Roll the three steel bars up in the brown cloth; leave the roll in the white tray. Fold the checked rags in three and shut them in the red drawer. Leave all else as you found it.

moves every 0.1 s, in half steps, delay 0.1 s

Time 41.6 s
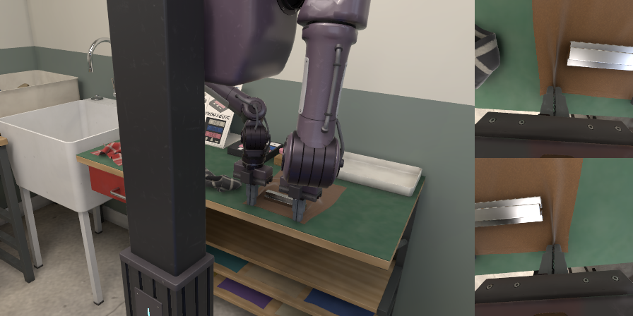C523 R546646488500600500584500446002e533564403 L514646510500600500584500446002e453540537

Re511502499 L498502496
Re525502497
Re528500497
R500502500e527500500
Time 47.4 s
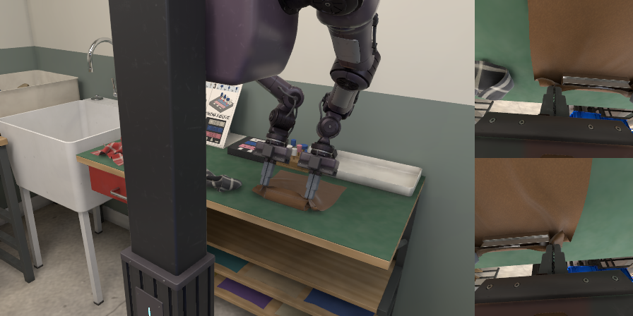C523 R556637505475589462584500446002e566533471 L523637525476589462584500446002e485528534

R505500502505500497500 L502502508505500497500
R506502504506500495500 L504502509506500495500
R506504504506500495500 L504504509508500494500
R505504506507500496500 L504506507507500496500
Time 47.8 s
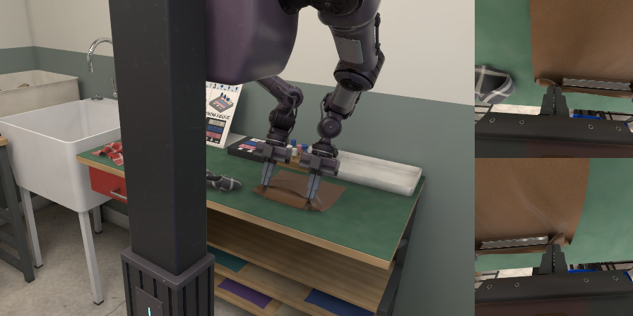C523 R558638506478591465584500446002e569533470 L524638527478591465584500446002e484528535

R504504504507500496500 L503506505505500497500
R503504501504500496500 L502504504504500496500
R502502499504500498500
R501498497502500499500 L498500501502500499500
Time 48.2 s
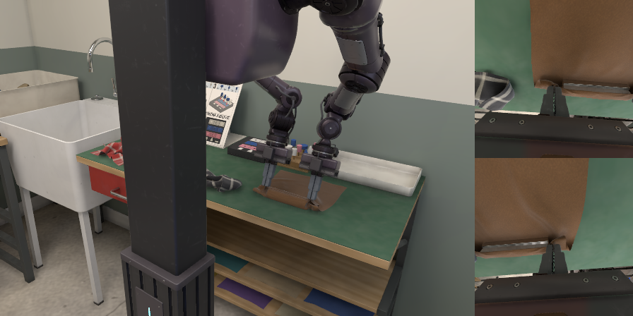C523 R559639508480593469584500446002e571534468 L526639529480593469584500446002e483528536

hold
R498498496
hold
R498498496500500500510 L496498497500500500510
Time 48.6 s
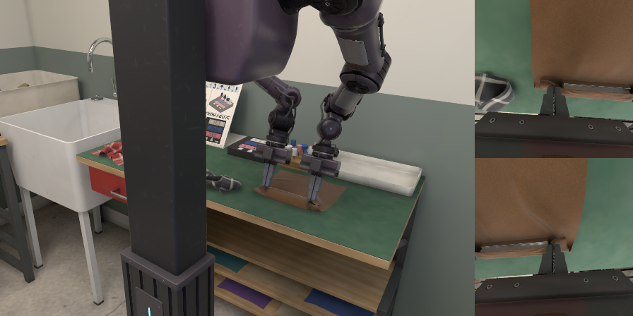C523 R559640508480593470584500446002e571534468 L526639529481593470584500446002e483528536

R500496496500500500504 L496498497500500500504
R500496496500500500508 L496498500500500500508
R502498495 L496498500
R504498494502500499512 L494498501500500500513
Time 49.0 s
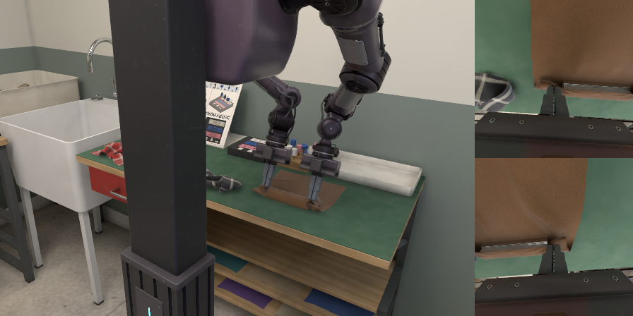C523 R559639508480593470584500446004e571534468 L525639529481593470584500446003e483528536

R503498492 L494496501
R503496492500500500509 L493496499500500500523
R504496494 L491496500
R504496494500500500506 L492496502502500499505
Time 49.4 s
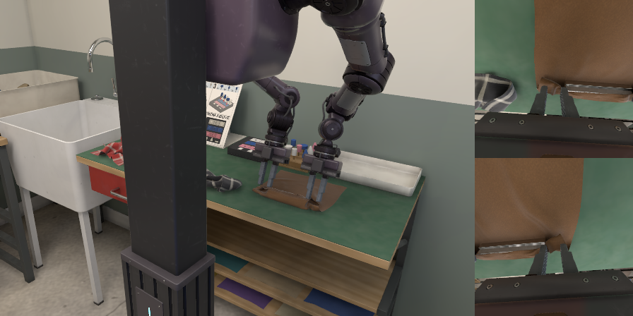C523 R561639507480593470584500446025e573534466 L525639530481593470584500446026e482528537

R504494496502500499500 L496494504
R506490499504500498500 L498490505502500499500
R506484504504500496500 L502486508505500497500
R508480507506500495500 L505482511506500495500
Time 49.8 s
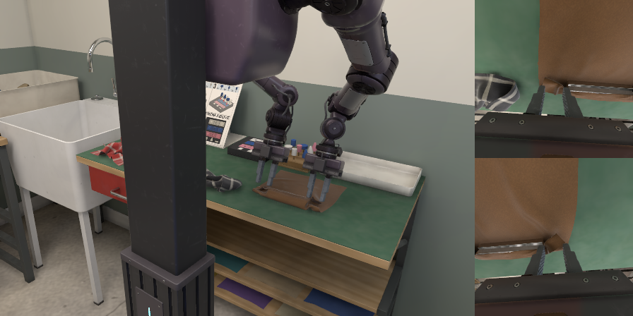C523 R562639507481594471584500446031e575534465 L524638531481594471584500446031e480527538

R509474513510500493500 L507476514510500493500
R512468516515500490500 L509468518515500490500
R514462520521500488500 L513460522521500488500
R517458521524500486500 L514456524524500486500
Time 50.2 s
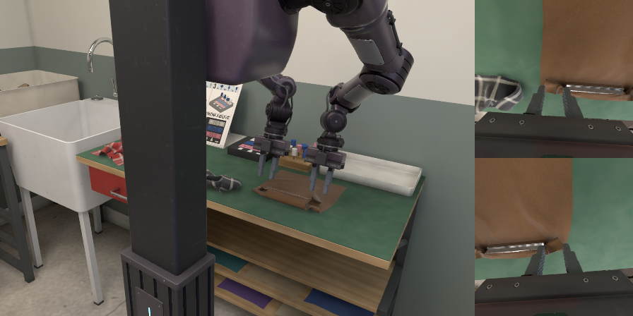C523 R564633511486597479584500446031e582533460 L526633535486597478584500446031e475523543

R517456521523500484500 L515456522523500484500
R513460518521500488500 L513462518520500486500e477474520
R509470513515500490500 L507472514515500490500e491478513
R506480508510500493500 L505480511510500493500e495488507
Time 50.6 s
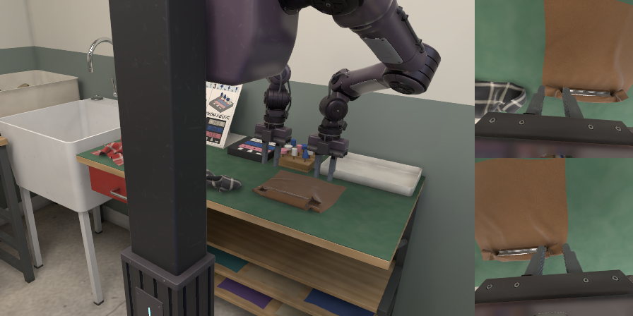C523 R568624516497600496584500446031e591531452 L529624540497600495584500446031e467517549

R503490505
hold
hold
hold
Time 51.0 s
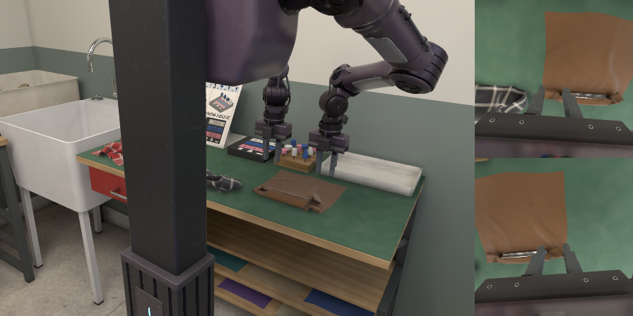C523 R569622517500600500584500446031e593530451 L530622542500600500584500446031e466516550

hold
hold
L499500498
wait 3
R499502498 L499502498
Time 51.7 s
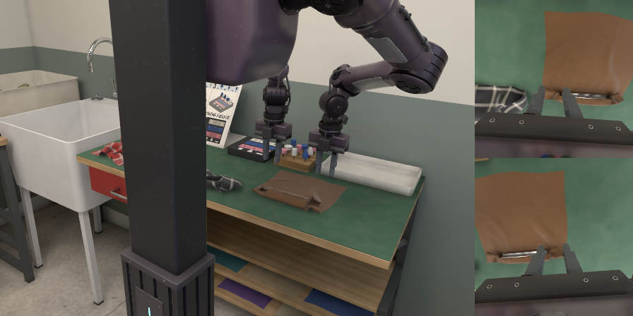C523 R569622517500600500584500446031e593530451 L530622542500600500584500446031e466516550

R499516498e498514505 L499514498e505518497
R498532496e498532505 L497532499e505536497
R499544498e497542504 L497546499e505546497
R500548500e496544504 L500548500e507546496
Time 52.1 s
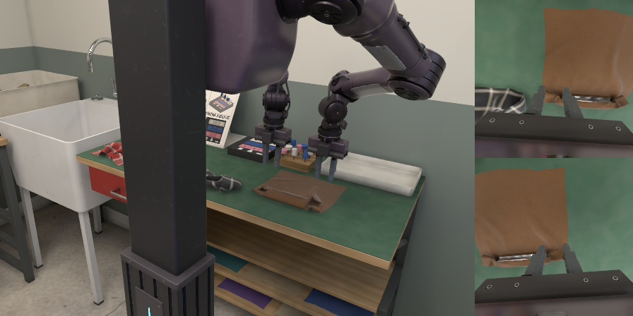C523 R569627517500600500584500446031e593533451 L530628542500600500584500446031e466520550

R497544499e496542504 L499544498e505544497
R496538497e497540504 L498538496e505542497
R498534496e499538503 L498534496e504540498
R499522498e502532504 L498522496e503532501
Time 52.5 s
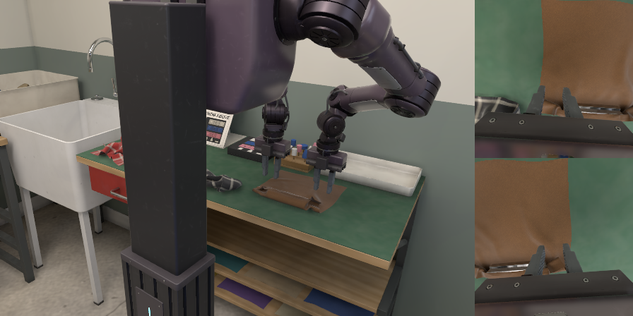C523 R569639517500600500584500446031e592545451 L530639542500600500584500446031e466531549

hold
hold
hold
hold
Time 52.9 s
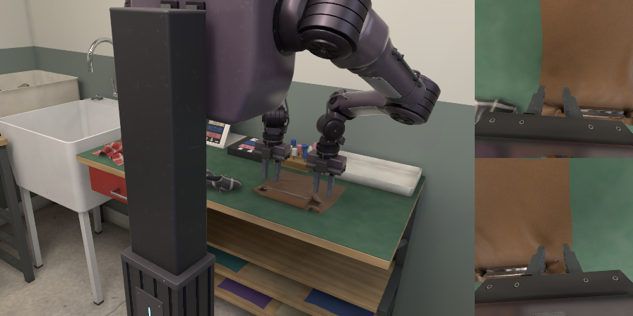C523 R569639517500600500584500446031e593547451 L530639542500600500584500446031e466533550

hold
R500500500500496500500 L501500502500504500500
R502500504500490500500 L503500505500510500500
R506498508500482500500 L505498511502518499500
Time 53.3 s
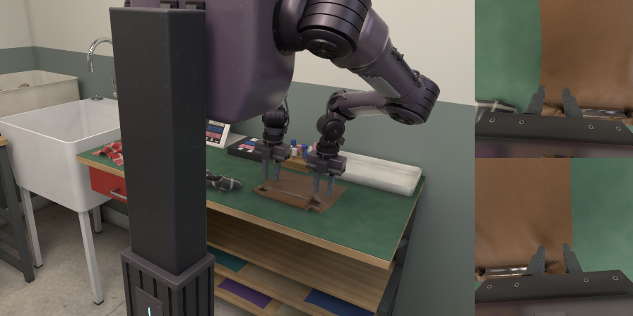C523 R569640517500600500585500448031e593547451 L530640542500600500583500444031e466533550

R509498513500474500500 L508498512502526499500
R508500516500468500500 L512500514500532500500
R511500517502464499500 L512500516500534500500
R512500519502464499500 L511500517500536500500
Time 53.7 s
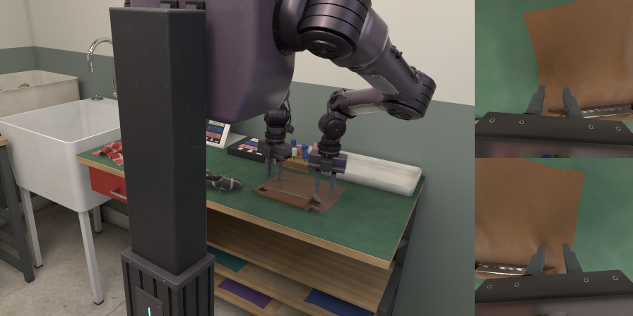C523 R571640521500600500594500467031e592545454 L533640546500600500569500428031e469532549

R511500517500466500500 L512498516500536500500
R512498519500466500500 L513498518500536500500
R512498519500464500500 L512500519500536500500
R511498517500464500500 L512500519502534499500e528488493
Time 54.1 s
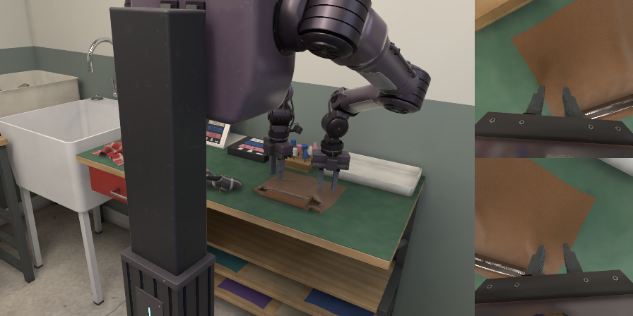C523 R574640525500600500600500494031e591543458 L536640550500600500547500411031e473530549

R511500517500464500500 L511498517502534499500
R511500517502464499500 L512498516500536500500
R512498519502464499500 L513498518500536500500
R512500516500464500500 L513498518500536500500
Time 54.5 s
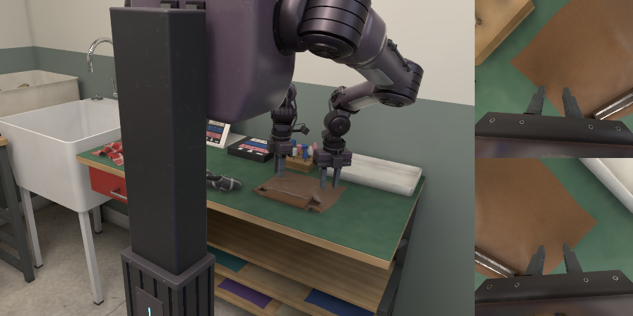C523 R577640530500600500598500522031e588540462 L539640554500600500521500402031e477527548

R511498517500466500497 L511500517500536500500
R511498517500466500500 L511500517502534499500
R511498517499464498500 L511498517502534499500
R511498517501464497500 L512498519500536500500
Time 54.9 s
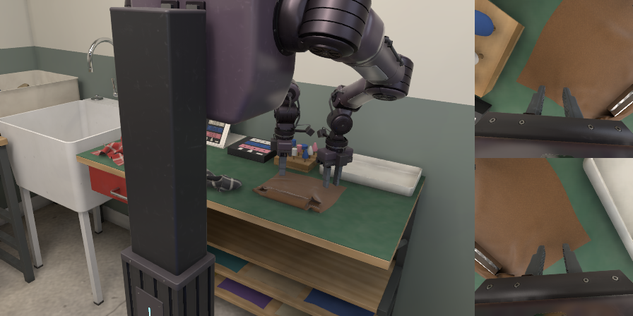C523 R580640534499600500588501547028e585538467 L542640559500600500494500400031e482526546

R511500517502464499500 L512498519501536502497
R511500517500464500500 L512498516502536499500
R511498517500464500500 L512500516502534499500
R510500515500468500500 L510502515500532500500
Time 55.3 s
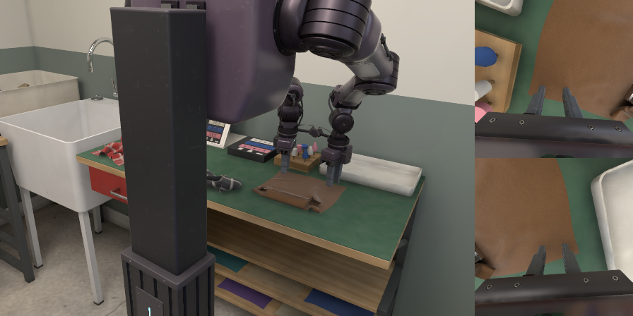C523 R583641539500600500572500570028e579537473 L545640563500600500466501406031e487526543

R508504512500470500500 L509502513500530500500e524522477
R504510504500478500500e443506528 L507506510500524500500e520528477
R504512503502486499500e440512523 L501514506500516500500e519528475
R503510501502492499500e445516516 L498516501
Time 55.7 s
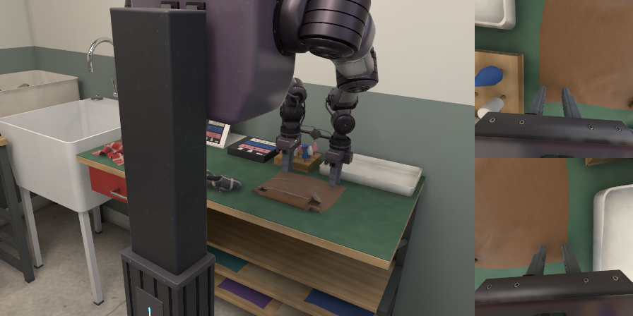C523 R585643542500600499556501583028e570537479 L547642566500600500448500415028e490529539

R496512493e460516509 L496516497
R496510491 L497512495
R497508490 L498508496
R497504490 L496506497
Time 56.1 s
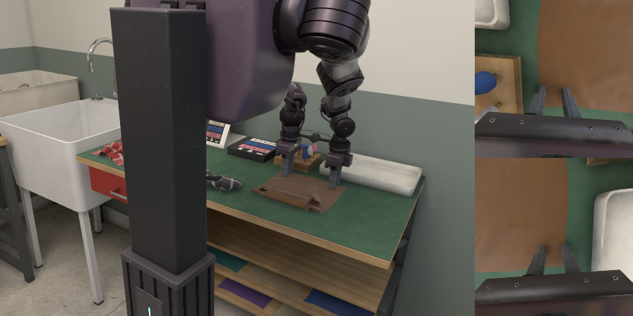C523 R585646544500600500554500584028e561540481 L547646567500600500446500416028e493532536

L496504497
R497506490500500500500e508500498
hold
hold
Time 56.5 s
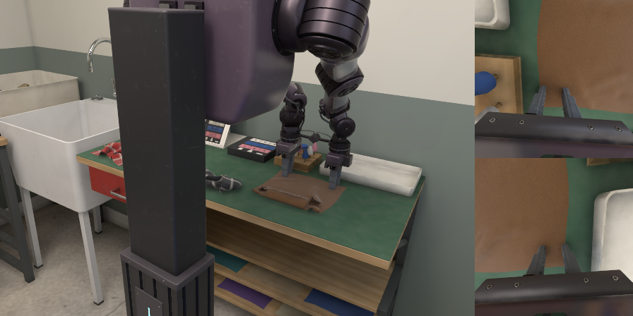C523 R585646544500600500554500584028e561540481 L547646567500600500446500416028e493533535

R497506490500500500495 L496504497500500500496
R496506488
Re512498496 L496504496
hold
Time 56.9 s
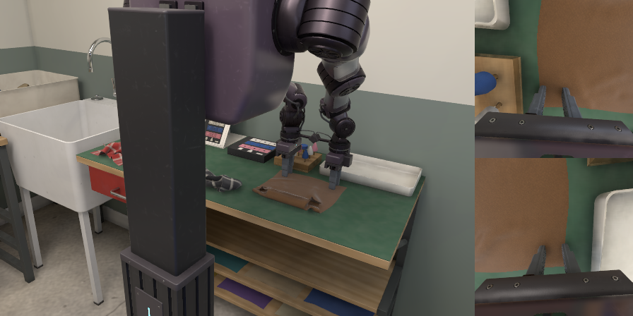C523 R585646544500600501554499584028e562539481 L547646567500600500446500416028e493533535

hold
hold
R496506488500500500495 L496504496500500500495
R496506487
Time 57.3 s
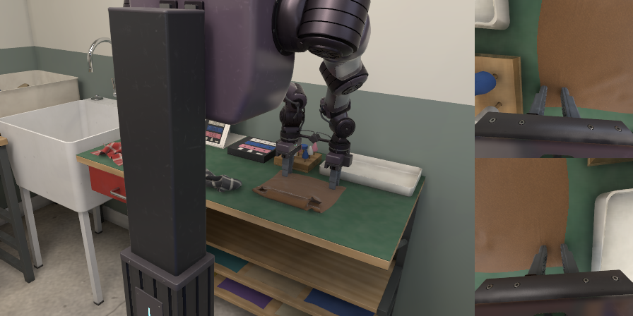C523 R585646543500600500554500584021e563538481 L547646567500600500446500416021e493533535

R496506487500500500495 L495504494500500500495
R496506487 L494504492
R496506487498500501495 L494504492500500500496
R495506485 L491504491
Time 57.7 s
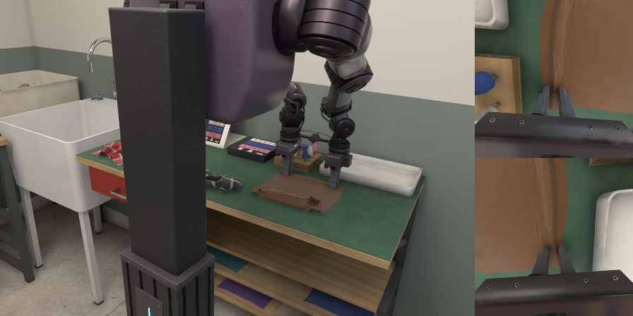C523 R585646543500600500554500584013e565537480 L547646566501600501446501416013e492532536

R493504486500500500496 L492504493500500500496
R492504484 L491504491
R492504484498500501497 L494504492501500502497
R491504482 L493504490
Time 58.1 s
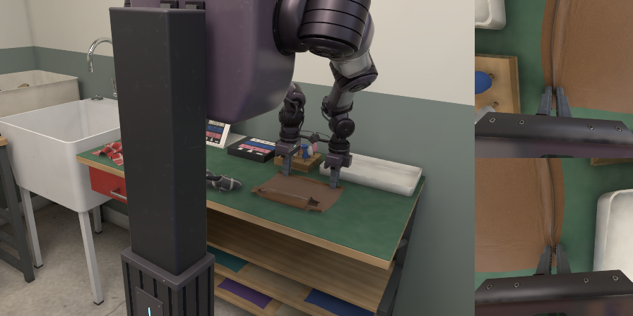C523 R584646542500600501554499584006e568536479 L547646565501600501446501416003e491532538

R491504482 L491504491
R491504482 L490504489
R491504482 L490504489498500501500
R491506482 L490504489
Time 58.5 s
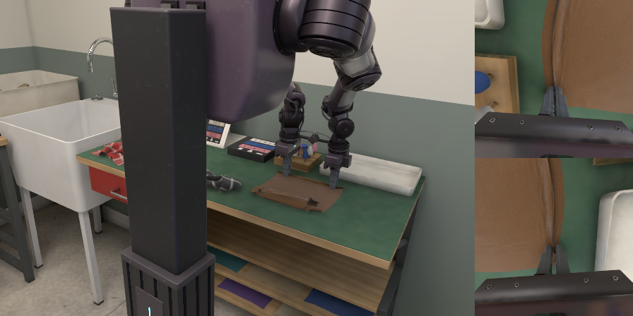C523 R584646542500600501554499584006e570535479 L546646565500600501446501416002e491531538

L490504489
hold
R494506483
hold
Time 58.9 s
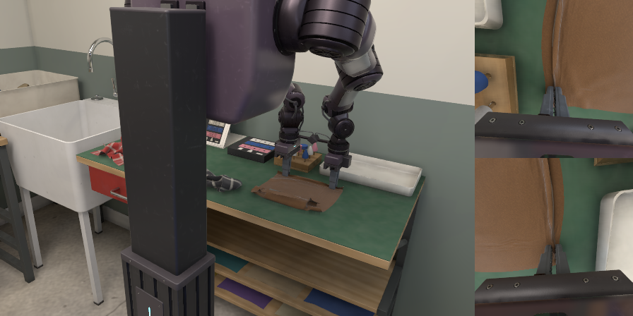C523 R584646542500600501554499584006e571535478 L546646565501600501446501416002e490531539

hold
R494504483
L494504492
R493504486 L494502492
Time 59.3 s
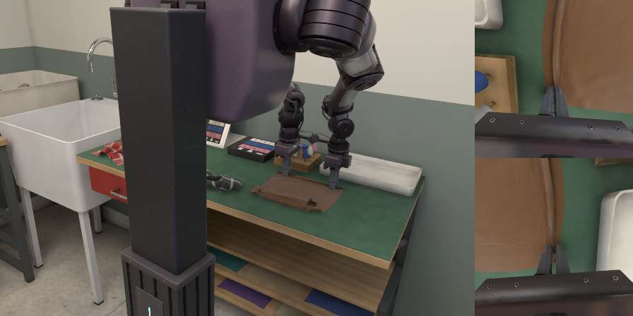C523 R584646541500600501554499584006e571535478 L546646565501600501446501416002e490531539

R494502487
R494500487 L496500496
R493498490 L496498496
R493492490 L495492494
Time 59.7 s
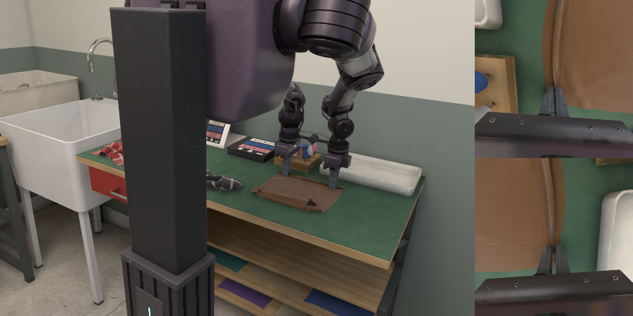C523 R583646541500600500554500584006e571535478 L546646565500600501446501416002e490531538

R494486487 L495486494
R495474485500502500490 L493474490
R491462482 L490462485
R488448479 L487448482
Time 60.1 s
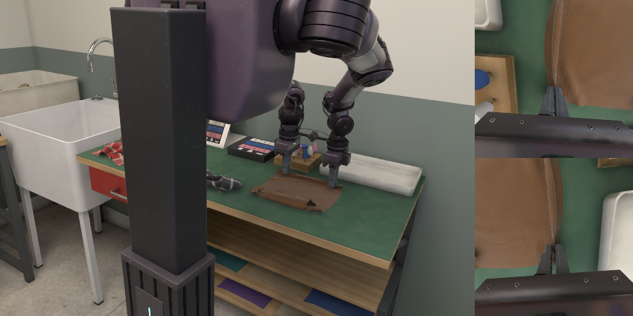C523 R582642540500600500554500584006e576532477 L545642563500600500446500416002e488529541

R485440474 L483442475
R483438470 L481440471
R480442469 L480442469
R480444468 L478444469
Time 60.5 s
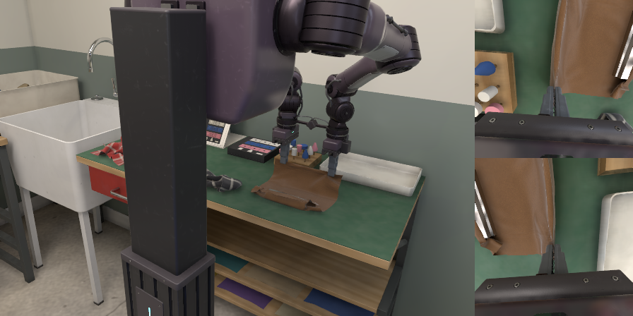C523 R579629534500600500554500584002e588524471 L542629558500600501446501416002e481520548

R478448464 L476448465
R475452459e527470478 L473452460
R472456456 L472456456
R470462452 L470462452
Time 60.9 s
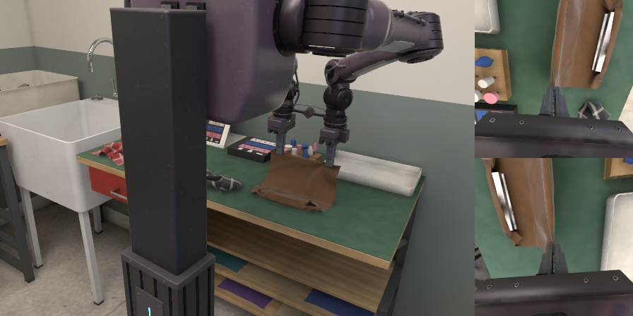C523 R574618526500600500554500584002e596517465 L537618550500600501446501416002e473513552

R469466451 L467468452
R467472447 L465474448
R465478446 L465478446
R464486444 L464486444
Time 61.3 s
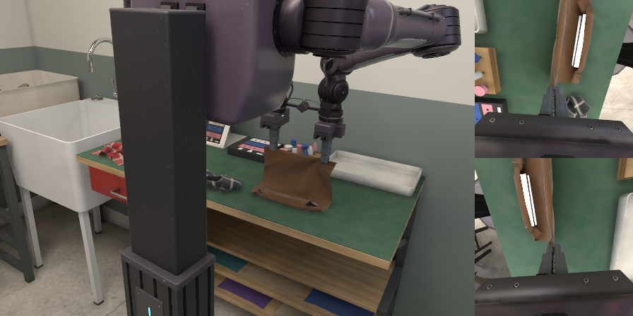C523 R566611514500600500554500584002e602513457 L529611538500600501446501416002e465509555

R464494444 L464494444
R463502443e508500485 L464502444e493500504
R463506443 L463508443
R465514443 L464512444
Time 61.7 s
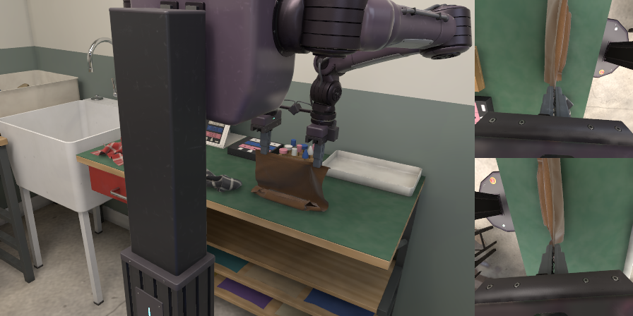C523 R559611503500600500554500584002e604513453 L522611527500600501446501416002e463509555

R466520445 L465520446
R466526450 L466528450
R467534452 L467534452
R472538456 L472538456
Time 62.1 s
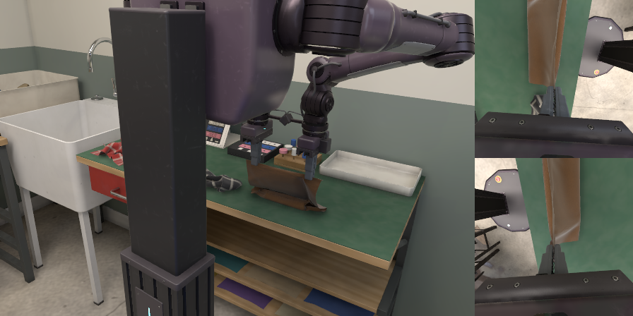C523 R552616492500600500554500584002e605517451 L515616516500600501446501416002e462513555

R474542461 L474542461
R480544468 L480544468
R482546473e492524502 L482546473e511528495
R485546478 L485546478e510524493
